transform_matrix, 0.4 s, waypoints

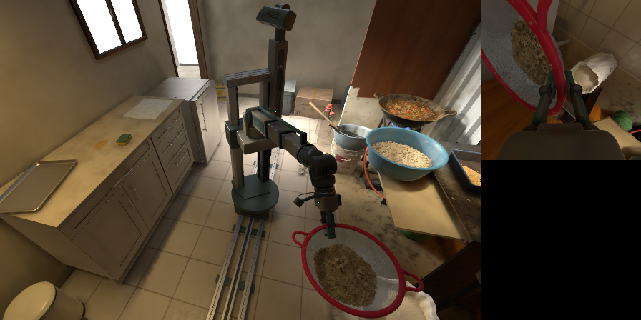R 922 -71 378, 59 -8 -80, -80 11 -59, 15. Base. Camera 1208 -439 1053, -73 19 -66, 29 95 -5
matrix: -0.134 -0.797 0.589 0.922 -0.991 0.110 -0.077 -0.071 -0.003 -0.594 -0.804 0.378; gripper: 0.015
base: 0.000 0.000 0.000

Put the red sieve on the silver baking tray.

matrix: -0.135 -0.791 0.597 0.922 -0.991 0.108 -0.080 -0.070 -0.001 -0.603 -0.798 0.378; gripper: 0.000
base: 0.045 -0.028 -0.263
